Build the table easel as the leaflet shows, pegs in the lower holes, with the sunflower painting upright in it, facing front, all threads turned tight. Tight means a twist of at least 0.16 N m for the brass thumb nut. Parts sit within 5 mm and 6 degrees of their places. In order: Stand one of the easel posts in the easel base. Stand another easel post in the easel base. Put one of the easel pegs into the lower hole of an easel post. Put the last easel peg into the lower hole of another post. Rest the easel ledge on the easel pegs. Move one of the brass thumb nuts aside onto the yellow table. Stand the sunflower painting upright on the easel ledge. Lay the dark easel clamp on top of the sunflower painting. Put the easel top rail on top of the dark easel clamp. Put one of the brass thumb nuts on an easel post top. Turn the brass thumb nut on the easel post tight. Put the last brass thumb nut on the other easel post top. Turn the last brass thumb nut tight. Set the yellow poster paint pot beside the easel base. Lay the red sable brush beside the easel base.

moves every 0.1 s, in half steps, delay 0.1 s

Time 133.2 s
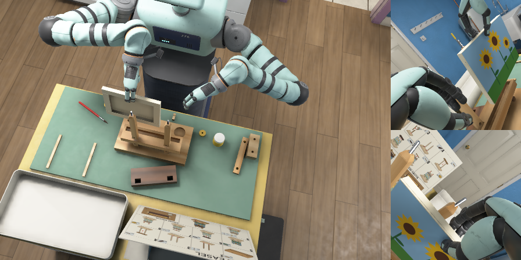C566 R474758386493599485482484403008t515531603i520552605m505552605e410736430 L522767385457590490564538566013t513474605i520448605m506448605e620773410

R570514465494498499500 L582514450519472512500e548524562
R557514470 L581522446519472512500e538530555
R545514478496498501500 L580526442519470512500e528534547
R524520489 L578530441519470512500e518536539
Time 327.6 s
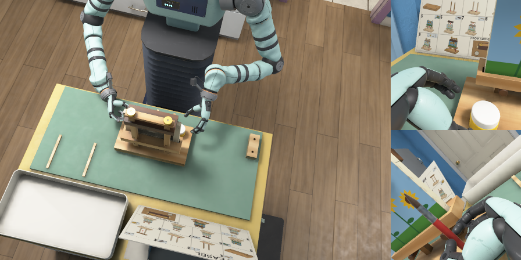C566 R463808394593499462462504408005t515526591i516550591m506537555e417799503 L522806387436572473460499592059t513496605i520425606m506425606e605794453

Rm500500505
Rm500500505
R498498502m500500504
R483496507m500500503
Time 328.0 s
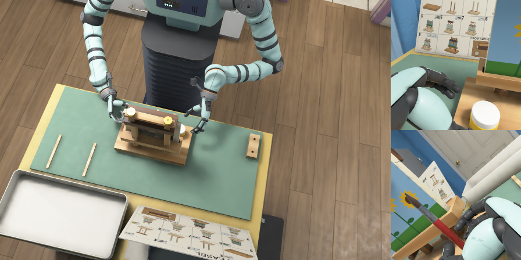C566 R462808394593499462462504408013t515521590i515557592m506537561e417799503 L522806387436572473460499592059t513496605i520425606m506425606e605794453

R468496514
R465498517
R468498514
R482498510
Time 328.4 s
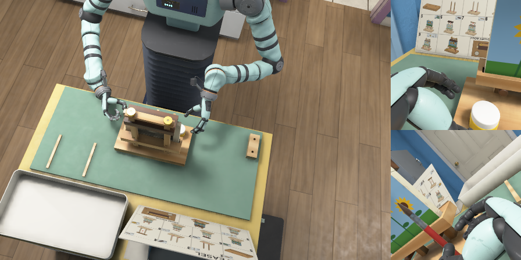C566 R455808397593499462462504408013t515521590i515557592m506537562e415798506 L522806388436572473460499592059t513496605i520425606m506425606e605794453

R495496503
hold
hold
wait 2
L492478500496492503500t500495500i500503500m500506500
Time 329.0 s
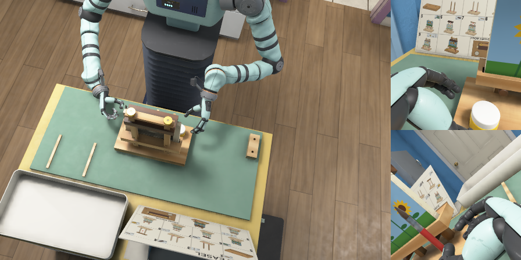C566 R455808397593499462462504408013t515521590i515557592m506537562e415798507 L522806387436572473460499592059t513496605i520425606m506425606e605794453

L483454497495484505500t500490500i500509500m500511500
L472436493491478508500t500489500i500510500m500512500e431530493
L466430492490474510500t500489500i500510500m500512500e413530491
L464438491490472512500t500490500i500511500m500513500e407526494
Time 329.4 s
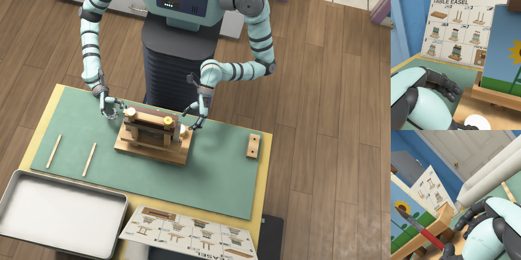C566 R455808397593499462462504408013t515521590i515557592m506537562e415798507 L516794385437566460447501585038t513486605i520435606m506437606e591800453

L466452491490470512500t500490500i500512500m500506500e410520497
R500496502500500502500 L464468491488470513500t500491499i500507499m500506499e416514500
L464480491488470513500t500496499i500505499e425508503
L464490493488470513500t500500499e433504503
